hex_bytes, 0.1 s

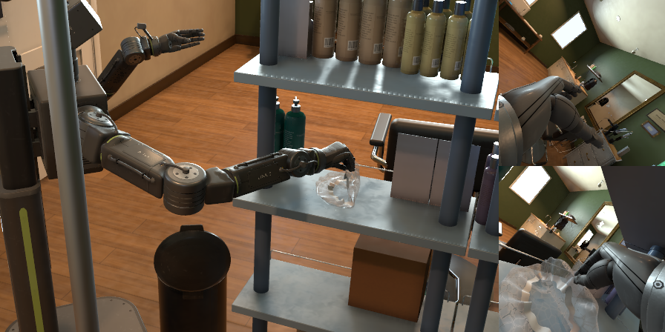R 268 775 1596, 54 73 41, 63 -68 38, 0, tips 12 34 105, 15 42 105, 3 40 106, -10 38 102, -23 40 92. L -165 573 2106, 92 -15 -36, -36 4 -93, 81, tips 13 10 103, 18 -89 104, 3 -89 105, -11 -90 102, -24 -88 86. Camera 1716, 1 44 90, 100 -2 0

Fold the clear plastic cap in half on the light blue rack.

8517A27F17E780E7E4FF7800800800800800800800800800800800800800800800800800800800800800000800800800800800800800800800800800800800800800
